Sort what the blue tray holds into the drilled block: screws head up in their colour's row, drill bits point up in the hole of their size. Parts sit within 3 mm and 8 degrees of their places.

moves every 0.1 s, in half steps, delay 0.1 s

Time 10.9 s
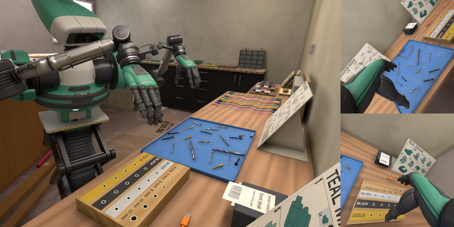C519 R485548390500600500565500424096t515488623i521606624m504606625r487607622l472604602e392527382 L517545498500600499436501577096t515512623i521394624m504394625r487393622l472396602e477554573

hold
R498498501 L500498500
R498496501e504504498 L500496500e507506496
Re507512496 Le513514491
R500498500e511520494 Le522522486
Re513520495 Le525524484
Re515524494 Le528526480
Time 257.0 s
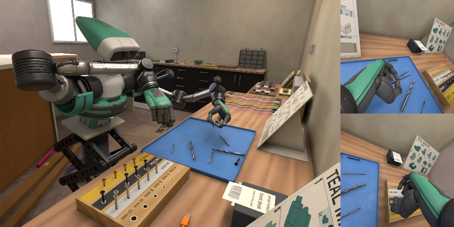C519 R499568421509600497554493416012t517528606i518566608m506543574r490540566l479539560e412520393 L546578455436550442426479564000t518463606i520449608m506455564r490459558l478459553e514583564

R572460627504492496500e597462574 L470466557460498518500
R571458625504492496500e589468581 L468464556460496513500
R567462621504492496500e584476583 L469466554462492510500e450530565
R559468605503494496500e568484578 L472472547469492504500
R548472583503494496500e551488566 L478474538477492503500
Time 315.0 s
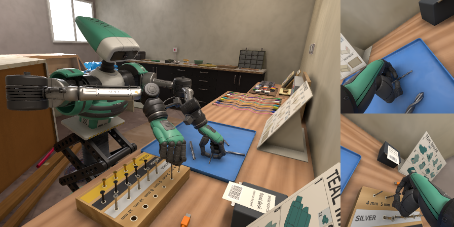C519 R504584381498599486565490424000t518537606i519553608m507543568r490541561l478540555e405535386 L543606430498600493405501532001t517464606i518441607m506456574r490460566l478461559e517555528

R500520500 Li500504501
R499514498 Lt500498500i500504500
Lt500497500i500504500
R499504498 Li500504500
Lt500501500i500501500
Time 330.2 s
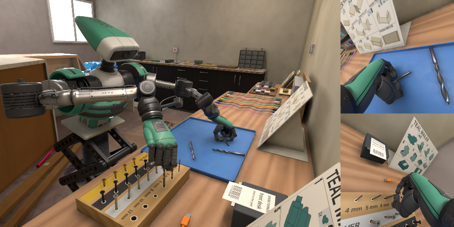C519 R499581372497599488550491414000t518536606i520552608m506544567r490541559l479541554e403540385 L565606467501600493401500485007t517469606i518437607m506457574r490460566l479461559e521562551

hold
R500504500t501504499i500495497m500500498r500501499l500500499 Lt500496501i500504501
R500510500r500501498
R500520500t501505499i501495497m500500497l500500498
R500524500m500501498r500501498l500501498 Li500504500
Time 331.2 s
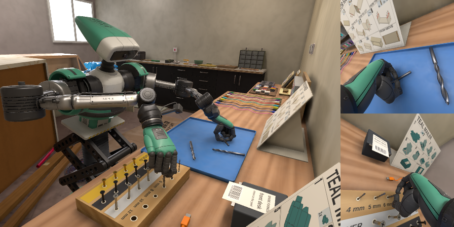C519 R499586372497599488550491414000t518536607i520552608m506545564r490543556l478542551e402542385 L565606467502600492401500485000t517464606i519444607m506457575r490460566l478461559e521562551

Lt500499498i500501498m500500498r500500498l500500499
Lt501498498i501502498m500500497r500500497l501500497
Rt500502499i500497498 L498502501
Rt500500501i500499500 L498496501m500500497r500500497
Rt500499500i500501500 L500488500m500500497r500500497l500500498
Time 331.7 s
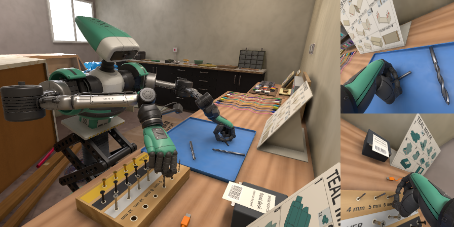C519 R499587372497599488550491414000t518536607i519552608m506545564r490543556l478542551e402542385 L565606468501600493401500485000t518463605i519445606m506457572r490460564l479461557e521562551

R500502500t500498500i500502500 L500478500i500503500m500500497l500500498
R500496500t500497500i500503500 L500472500501502502500t500497499m500500497r500500497l500499498
R500488500t500497500i500503500 L498468501502506504500m500500497r500499498l500499498
R500480500t500492501i499511500m500499504r500499502l501498502 L498468501504516507500t500496499i500503498
R501476502498498501500t500493500m500499507r500497504l500499503 L494472501506528513500i500504498m500499498r500499498l500499498
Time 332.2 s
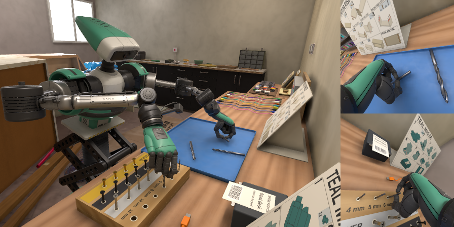C519 R499586372496599488550492414002t518533607i519555608m506545564r490543556l478542551e403541385 L565601468500600493401499487000t518463605i519445608m507457567r490460560l479460554e521560551

R504474509500494500500t500496500m500498507r500498506l501498505 L489476501509544518500i501504498m500499498
R511474521502490499500i499503500m500500506r500499504l500500504e504484503 L487474502511560521500m500499498r499499498l500499498
R517474539504482498500m500500504l500500502 L483472502508572521500t500496498i501505497m500499498r499499498e502484521
R525474555504472498500r500500502l500500502 L481470503505578520500m500499498e502486521
R534472568504466498500r500500502 L479472504503582514500e500490522
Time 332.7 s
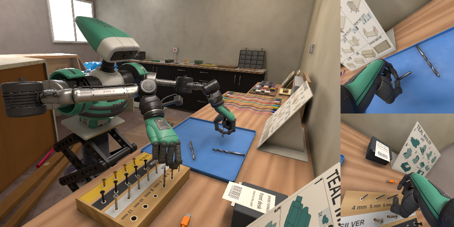C519 R501580375497599489556492418012t518527607i518566608m506544573r490540562l478540556e403539385 L562595468485599504405485527000t518463606i519445608m507455564r490458557l478459552e522557555

R538472577505460497500r500500502 L479472502498584510500
R543468581505458497500r500500502l501500501 L477470503494584505500r500499499
R541470582507458496500r500500502 L476470505490584503500
R542470584507458496500l500500501 L474470506485582496500
R542470584507456496500l500499501e529484510 L475470508480580492500
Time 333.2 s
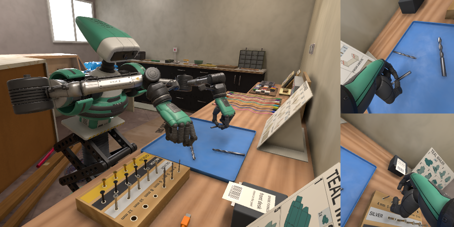C519 R510573394502600493580494440012t518527607i518566608m506544574r490540565l479540558e408537386 L556587469485598514447480582000t517463606i519445608m507455563r490457556l478458551e522556559

R542470584505456497500 L473470509475578486500
R542468584505456497500 L471468510472576480500
R541470582507458496500 L471472510468574476500
R543470582507458496500 L471472510466572472500
R543470582507458496500 L473472513463566467500
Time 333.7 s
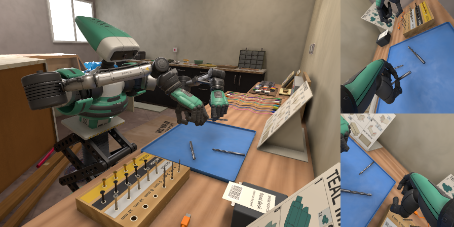C519 R521565416506600500596494473012t518527607i518566608m506544574r490540566l478539559e417534389 L550580470504600496509503600000t517463606i519445608m507455563r490457556l478458551e520560567

R544470583507458496500e549494522 L473472513461562461500e484520548
R542468584507458496500e551492526 L473474513459556458500e481520552
R542468584507456496500e555494531 L473474513457552454500
R544470583507456496500 L473476513455548451500
R543470582507458496500 L475476512454544447500
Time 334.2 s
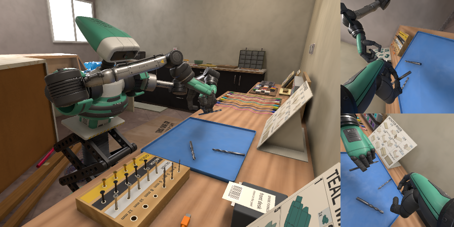C519 R532558437506599508599493510012t518527607i518566608m506544574r490540566l478539559e430533395 L544573472525586456561521577000t517463606i519445608m507455563r490457556l478458551e516566579

R542472580505460497500 L474478511455536444500
R541472578504460496500 L474480511456530444500
R535476570504464496500 L478482509461524448500
R528480556505472497500 L483486506470518457500e475514530
R518486536504482498500 L490492503479510470500
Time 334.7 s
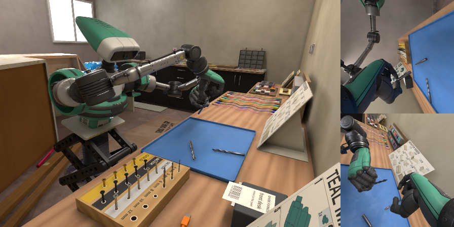C519 R542551457505599514590489543012t518527607i518566608m506544574r490540566l478539559e445534407 L539566474539547421587509548000t517463606i519445608m507455563r490457556l478458551e508573591

R510492520502490499500 L494494501489506483500
R504496507 L496500500495502494500
L497498499
hold
hold
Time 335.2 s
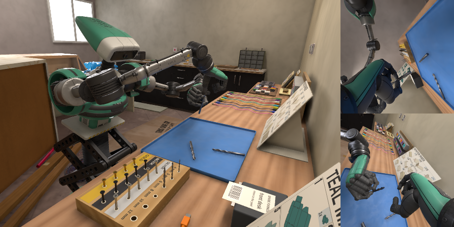C519 R545549462504599516585488551012t518527607i518566608m506544574r490540566l478539559e450534412 L537564474541532415590501543000t517463606i519445608m507455563r490457556l478458551e505574594

hold
hold
R496502506503500501500
R493506513507500501500
R489510523510500502500 Lt500496499
R486514529513500503500
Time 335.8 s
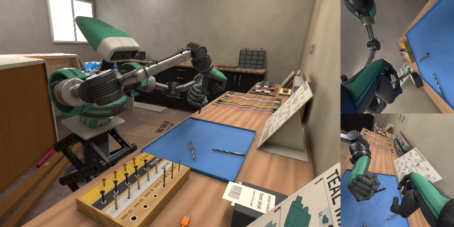C519 R544550463504598519586487550012t518527607i518566608m506544574r490540566l478539559e449535411 L537564474541532415590501543000t517463606i519445608m507455563r490457556l478458551e505574594

R482516536511500504500e496506491
R482516536508500503500
R484514530
R487512524
R494508514
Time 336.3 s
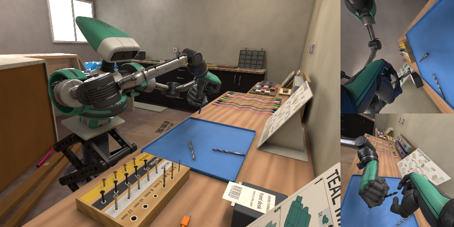C519 R540554472502597526586485549012t518527607i518566608m506544574r490540566l478539559e448537409 L537564474541532415590501543000t517463606i519445608m507455563r490457556l478458551e506574594

R496504506
hold
hold
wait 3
R500500500t500505500i500495500
hold
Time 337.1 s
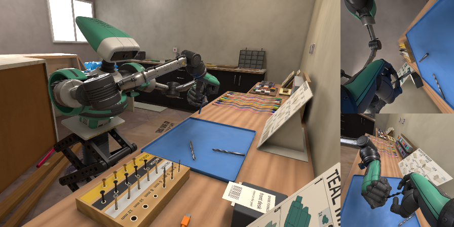C519 R539555473502597526586485549012t518527607i518566608m506544574r490540566l478539559e448537409 L537564474541532415590501543000t517463606i519445608m507455563r490457556l478458551e506574594

Ri501495500
Rt500502500i501495500
Rt500502500i501495500
Ri500495500
Rt500503500i500495500
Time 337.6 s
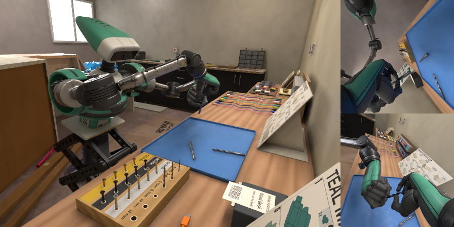C519 R539555473502597526586485549002t518533607i519558608m506544574r490540566l478539559e448537409 L537564474541532415590501543000t517463606i519445608m507455563r490457556l478458551e506574594

Rt500503500i501495500
Rt500503499i501495499
Rt500500498i500498498
Rt500503497i500497497m500500498r500500498l501500499 L500498500
Rt501506496i501495496m500500497r500500497l501500497 Lt501497499i501506496
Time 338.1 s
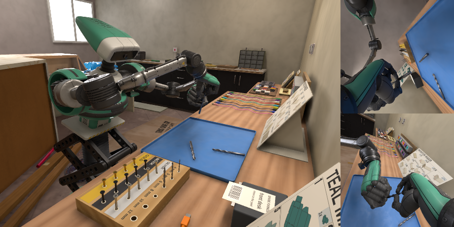C519 R539555473502597526586486549000t518534606i519554608m506544574r490540566l478539559e448537409 L537564474541532415590501543000t517463606i519445608m507455563r490457556l478458551e506574594

R500500500m500500497
Rt501507497i501494497m500500497r500500497l501500497
Rm500500497r500500497l501500498
Ri501493497m500500497l501500498 Lt500498499i500503498
Rm500500497r500500497l500500498 Lt500499500i500500501
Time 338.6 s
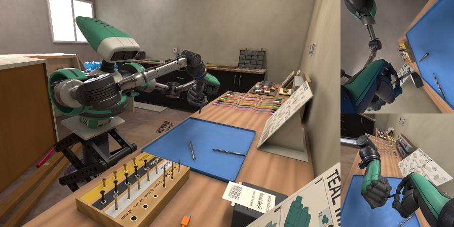C519 R540555473502597526586485549000t518535606i519554608m506544569r490540561l479539555e448538409 L537564474541532415590501543000t518463606i519445608m507455563r490457556l478458551e506574594

Lt500501500i500499500
Rm500500497r500501497l500500498 Lt500502500i500498500
Lt500503500i500497500
Lt500503500i499497500
Rm500501498r499501498l500501499 Lt500508500i499491500m500501505r500502503l500501503
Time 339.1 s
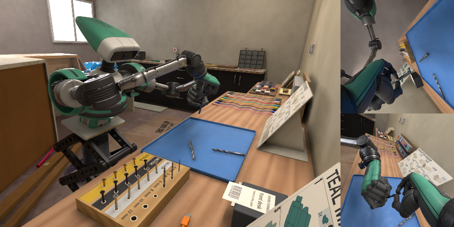C519 R539555473502597526586486549000t518535606i519553608m507544565r490541558l479539553e448538409 L537564474541532415590501543002t517466606i519443608m507455563r490457556l478458551e506574594

Lt500509501i499490499m500501506r500502507
Lt500506501m500500506l501502506
Lt500502500m500500506r500500503
Rr500502499l500501499 Lm500501505r500500502l500500503
Lr500500502l500500502
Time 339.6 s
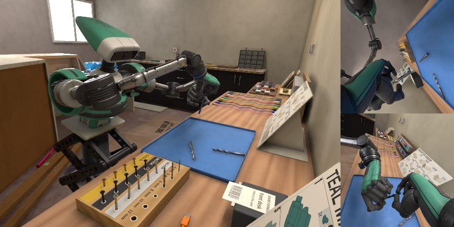C519 R539555473502597526586485549000t518535606i519553608m507545563r490541557l479540552e448538409 L537564474541532415590501543015t517474607i517432607m507456571r490459563l479461557e506574594

R499498498 L497498504m500501502l500500502
R502498495 L494496510r500500502
R504496489 L491492518
R505494487 L489490523
R502488477501504502500 L491492522
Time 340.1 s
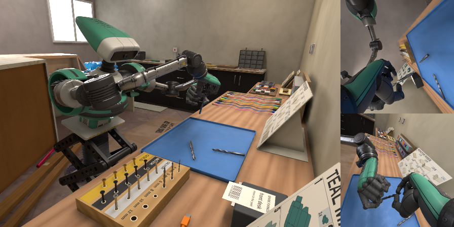C519 R540555471502597526586486549000t518535606i519553608m507545563r490543556l478541551e448538409 L536563476541532415590501544014t517474607i517432607m507457574r490459565l478461559e505573596

R493478463501510502500 L493494517502498504500
R481462440503518505500 L500500504503494510500
R467446416504528507500e450472462 L509508491506492517500
R456434393505538511500e436466456 L519518475508488525500
R445428376505544511500e429464455 L528522466511484530500
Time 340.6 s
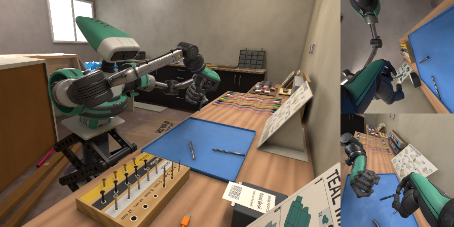C519 R536547458502596527593488536000t518535606i519553608m507545563r490543556l478541551e443535404 L536564478541538417588507547014t517474607i517432607m507457574r490459565l478461559e503572598

R440430362504548513500e426470459 L531528460512482534500
R438436357505550515500e426470468 L533526459514482533500
R436452353505552515500e429480470 L532530457517482534500
R436472349505552515500e430490472 L534530456517482534500
R435490347505554515500e431498474 L536528455519482533500
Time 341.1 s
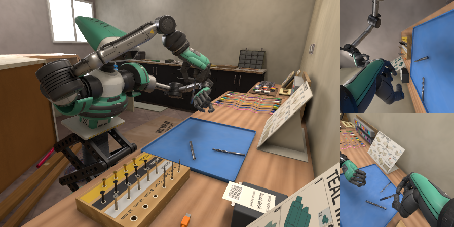C519 R521532423504595531600498494000t518535606i519553608m507545563r490543556l478541551e424528394 L544572468539560429575524561014t517474607i517432607m507457574r490459565l478461559e510574587

R435510347506554517500e433502477 L536526455520482532500
R432534350506552517500 L534530456522482531500
R436552353505550515500 L536528455523480529500
R441570359504550513500 L538530454525480528500
R444582365504548513500 L536528455526478525500
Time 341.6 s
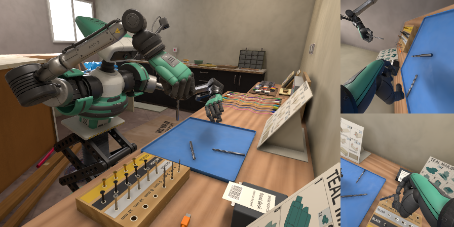C519 R506538386507594534586512451000t518535606i519553608m507545563r490543556l478541551e408530388 L553580457529580448557529577014t517474607i517432607m507457574r490459565l478461559e517572571

R443590372504546513500e456528488 L536530455527478522500e517470427
R446592377504544513500e462528490 L536528455528476520500
R450588391504540512500e472524494 L536528455527474518500
R459580409503534510500e484524495 L534530456529474517500
R471564432501524506500e485516496 L534530456527474513500
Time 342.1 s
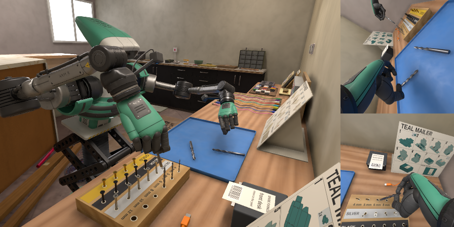C519 R493560356510593536560523424000t518535606i519553608m507545563r490543556l478541551e398538385 L562588447519595473535519592014t517474607i517432607m507457574r490459565l478461559e521565552

R481548458500514504500 L533530459526472512500r500500501
R490532480499508503500 L529526463523474506500
R496522493 L523516471517480503500
R498518501 L513510482512486501500
R499514503 L509506491506490499500
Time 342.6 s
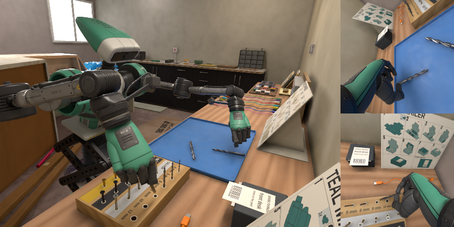C519 R489571347511593535552525418000t518535606i519553608m507545563r490543556l478541551e395541384 L569594438514599496515502599014t517474607i517432607m507457574r490459566l478461559e518558530

R501506502
hold
L500498500500500500500
hold
hold
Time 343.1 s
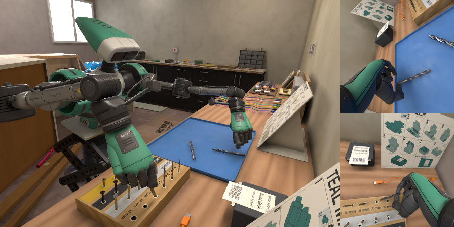C519 R489572348511593535552525418000t518535606i519553608m507545563r490543556l478541551e395542384 L570595438514599499511500599014t517474607i517432607m507457574r490459566l478461559e517557527

L500500500
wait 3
R500502504 L496502502t500499499
R499502507 L492506502t500497499i500503499m500500499r500500498l501500499
R499504512 L488514504t500498500i500502500m500499500r500501500l501500500
R498506514 L487522504498502501500t500499500i500501500
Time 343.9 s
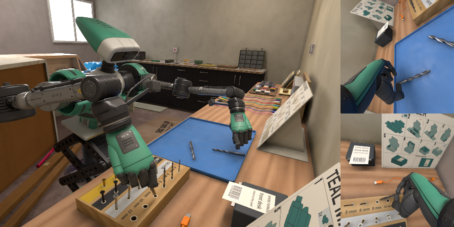C519 R490573348511593535552525418000t518535606i519553608m507545563r490543556l478541551e395542384 L569596438514599499511500599013t517473606i517433607m507457574r490459566l479461559e517558527

R499510516 L484530504t500497499i500502499m500500498r500500499l500500499
R500510513 L486532503t500501500i500500501m500500501r500499500l500500501
R501510511 L487532502t500499500i500502500m500500499r500499499l500500499
R501508506 L495530503t500501501i500500501m500500502r500500501l500500501
R499508503 L497524504t500498500i500502500m499500500
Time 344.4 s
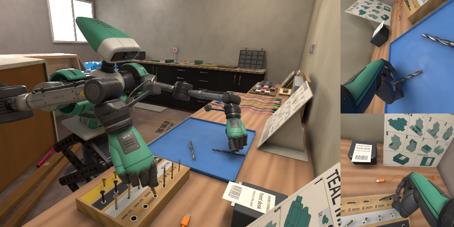C519 R490575351511593535552524418000t518535606i519553608m507545563r490543556l478541551e393543384 L566603438514599498512501599010t517471606i517435607m507456574r490460565l479461559e518562532

R500506500 L501516502t500500501i500500501m500500501
R500506500 L498510501i500500501
R500506500t501506497i502493495l500501500 Lt500501500
R500506500 Li500499501
R500506500
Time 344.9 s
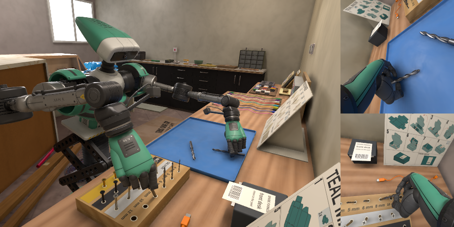C519 R489577352511593535552524418000t518535606i519553608m507545563r490543556l478541551e392544384 L565605438514599497512501599009t517470606i518436607m507456574r490460566l479461559e518564532

Li499498502
R501502502498500501500
R503498505493500504500
R505494511487500504500 Lt500501501i499498503
R510492520478500509500
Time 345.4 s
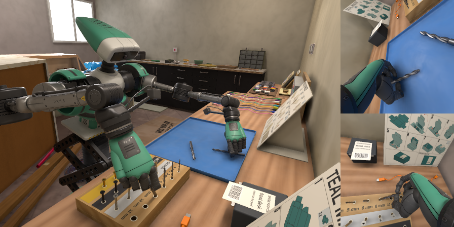C519 R489578352510594533552523418000t518535606i521553607m507545563r490543556l478542551e392544384 L565605438514599497512501599009t517471606i518436607m507456574r490460566l479461559e518564532

R511490526470500511500
R514490533464500513500 Li499497503
R513492536462500514500 L501510502
R514498538464500513500 Lt501501501
R512502534470500511500e519488502 Li499497503
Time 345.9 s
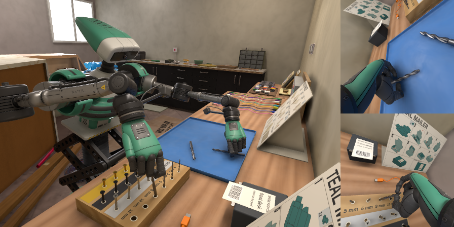C519 R491575357502600508550506414000t518535606i521553607m507545563r490543556l478542551e394542384 L565605438514599497512501599010t517471607i518436607m507456574r490460566l479461559e518564532

R510506524478500509500e514488502
R507510514486500507500
Lt500501500i499497503
R503512501t502506499
Li499496503
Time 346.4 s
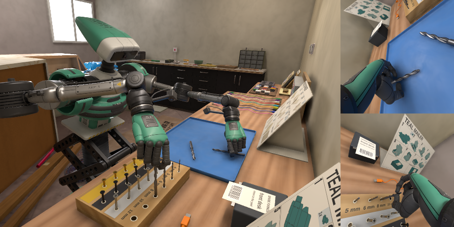C519 R493574362496599490550493414000t518535605i521553607m507545563r490543556l478542551e397540385 L565605438514599497512502599010t518471607i518436608m507456574r490460566l479461559e518564532

Lt500500499
hold
R502508499
R502500499 Lt499499500
R502492499
R501480497
